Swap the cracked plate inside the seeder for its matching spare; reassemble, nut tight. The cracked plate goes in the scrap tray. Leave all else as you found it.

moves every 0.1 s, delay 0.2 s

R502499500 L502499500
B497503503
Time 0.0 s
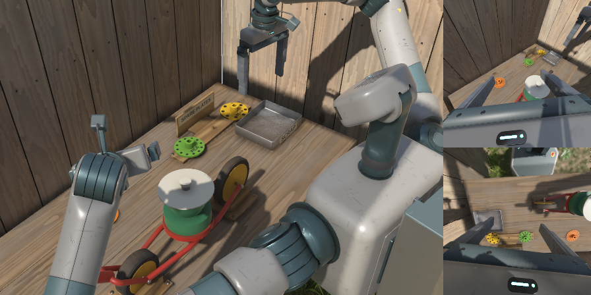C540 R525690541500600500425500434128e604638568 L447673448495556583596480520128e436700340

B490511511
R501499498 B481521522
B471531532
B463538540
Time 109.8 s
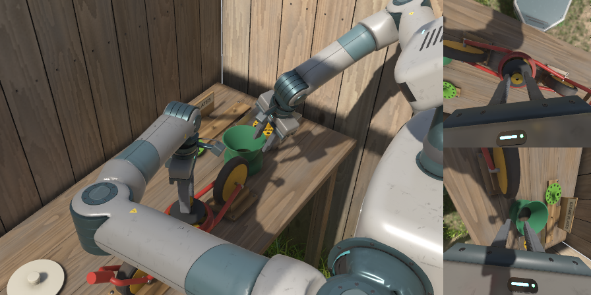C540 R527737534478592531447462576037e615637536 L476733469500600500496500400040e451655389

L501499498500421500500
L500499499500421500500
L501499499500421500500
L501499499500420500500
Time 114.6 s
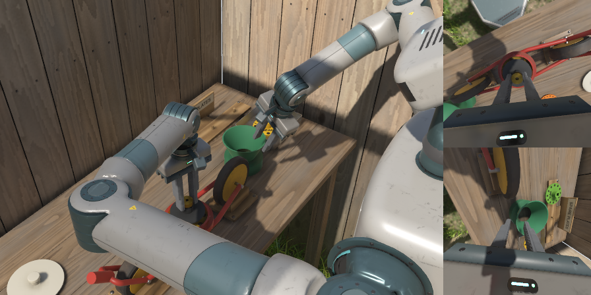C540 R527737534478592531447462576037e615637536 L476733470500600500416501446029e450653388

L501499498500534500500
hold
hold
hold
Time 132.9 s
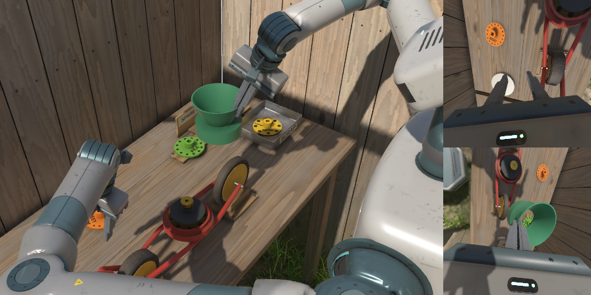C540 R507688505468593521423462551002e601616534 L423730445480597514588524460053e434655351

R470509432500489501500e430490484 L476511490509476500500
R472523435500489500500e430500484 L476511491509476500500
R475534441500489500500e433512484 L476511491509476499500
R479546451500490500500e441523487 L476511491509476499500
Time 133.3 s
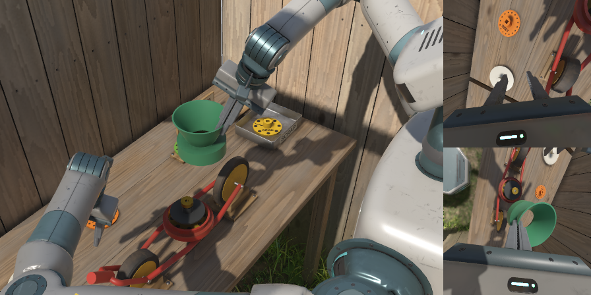C540 R496686482466592517417462540002e581609530 L415734443476596517596526489053e434659347

R484555462499490501500e453535491 L476511491510476499500
R490555475499492501500e467537495 L476511492510476499500
R496551485499494501500 L477511491510476499500
R499545493 L477511492510477499500
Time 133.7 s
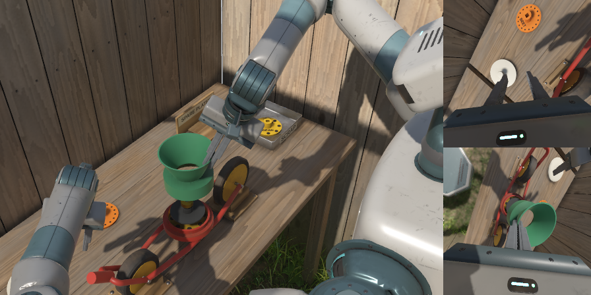C540 R489700468464592514413462531002e561614526 L407738440472594519596525516053e434663343

R501539497 L477511491510477499503
R501527498 L477512491510477498500
L477513491511477498500
R501505499 L477513492511477498500
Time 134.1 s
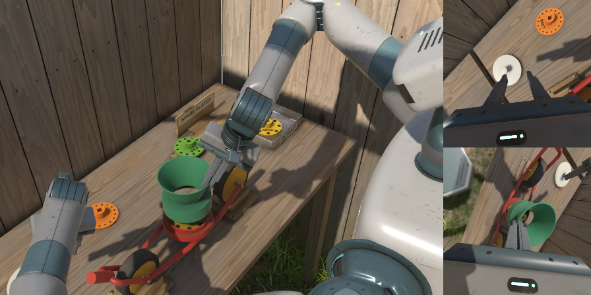C540 R488715465464592511412462528002e556624526 L400742438469592522589520542056e435667340

L477513491511477498500
L479514492512477498500
L479515492512477498500
L482516493511479498500
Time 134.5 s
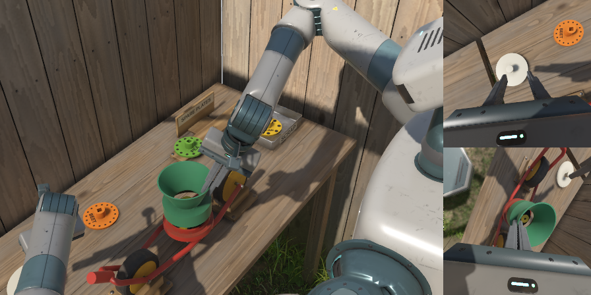C540 R488717465463592511412462528002e555628526 L392746435466591524576512564056e436672337

L485515494510481498500
L491511496507487499500
hold
hold
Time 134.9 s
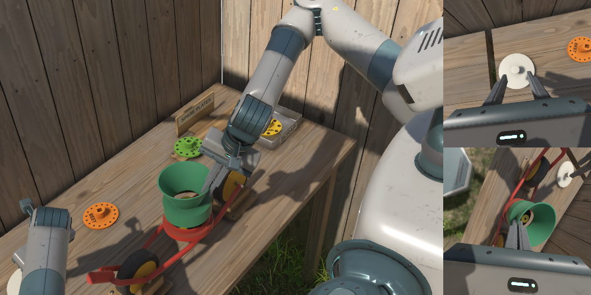C540 R489717465464592511412462528002e555628526 L387751434463589526562503578056e438677335

hold
hold
L501499499500500500500
hold
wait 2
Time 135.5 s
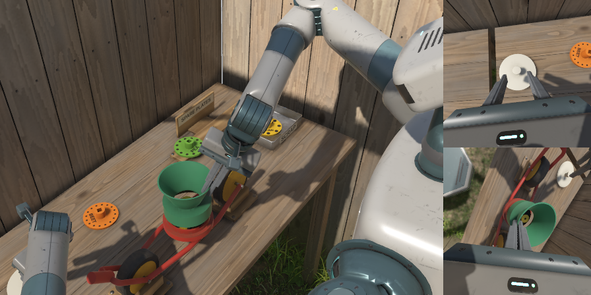C540 R489717465464592511412462528002e555628526 L386753433461588527557500582056e438679335

R502499500
hold
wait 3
R504505499502500505500 L496508502
R508510499503500509500 L492517505
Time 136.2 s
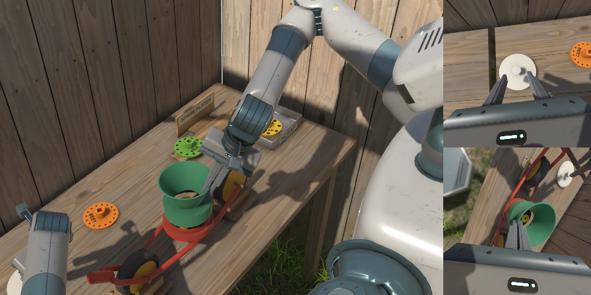C540 R489717465464592511412462528002e556628526 L386753433461588527557500582056e438679335

R510514498503500511500 L488526508
R510514499502500510500 L487528509
R506512498501500507500 L489525508
R503510499e501511501 L491521506
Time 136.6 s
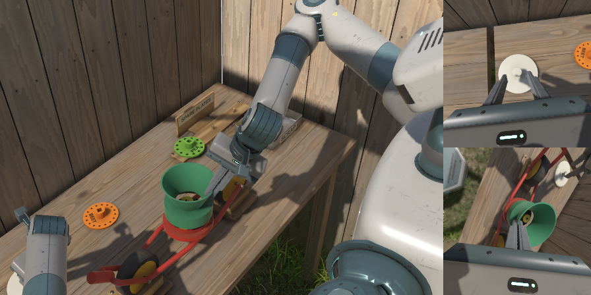C540 R491720465456589514415454527002e557632527 L383758435462588527557500582056e439681338

R499508499e499507500 L493517505
R498506499e498502500 L494514503
R496505500500500498500e497500499 Le504506512
R496502501499500496500e496495498 L498504501
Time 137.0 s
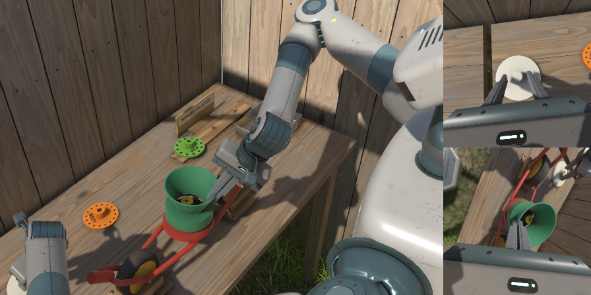C540 R491724465452587514417450527002e558637528 L380765437462588527557500582056e441683343

R495501501498500493500e494490497
R495500501498500492500
R496501500498500493500
R497501500498500495500 L501499499
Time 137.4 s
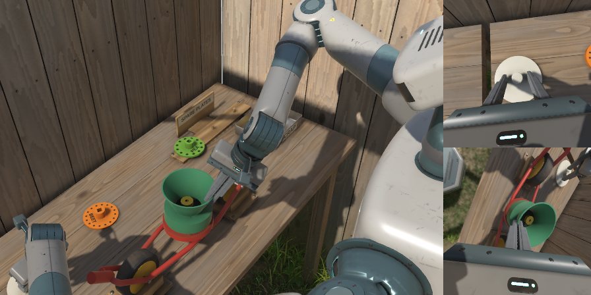C540 R490725466456589513416454527002e557636527 L379767437461588527557500582056e442684345

R498501500499500497500
R500500500
hold
L501499499500500500460
